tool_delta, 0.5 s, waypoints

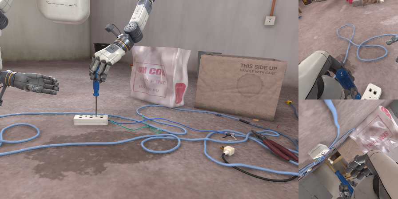R -380 207 788, 83 -3 -56, 54 28 79, 50, tips 15 14 124, 21 79 125, 4 79 125, -12 80 122, -27 82 109. L -190 140 781, -35 93 11, 47 7 88, 11, tips 15 -34 123, 20 -59 126, 4 -61 124, -13 -52 122, -28 -55 109. Camera 329, 2 26 96, 100 -7 0

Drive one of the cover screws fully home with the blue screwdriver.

R500500500500500500499t500500500i500500500m500500500r500500500 L506499496478505556489t501471487i500517493m501516492r500500500l500499500
